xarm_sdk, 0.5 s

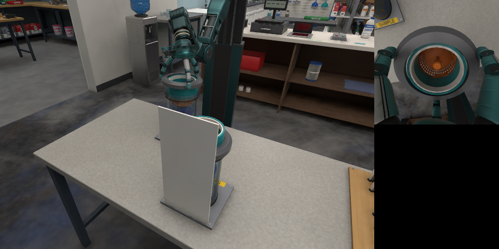R 542 -58 284, 8 0 -100, -82 -57 -6, 148, tips 0 -91 148, 79 45 148, -78 45 148. Base. Camera 1366 237 620, -80 -26 -54, -32 95 1
arm.set_servo_cartesian([542.1, -57.7, 283.9, -176.3, -2.8, -55.1])
arm.set_gripper_position(850)
arm.move_thumb(0.0, -91.1, 147.8)
arm.move_index(78.7, 45.4, 148.3)
arm.move_middle(-78.4, 45.3, 148.4)
base.move(0.0, 0.0, 0.0)

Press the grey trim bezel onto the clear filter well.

arm.set_servo_cartesian([541.1, -57.9, 252.5, -179.5, 0.1, -55.1])
arm.move_thumb(0.0, -59.2, 154.8)
arm.move_index(32.8, 19.1, 155.8)
arm.move_middle(-33.4, 20.2, 155.4)
base.move(-0.1, 0.0, 0.0)
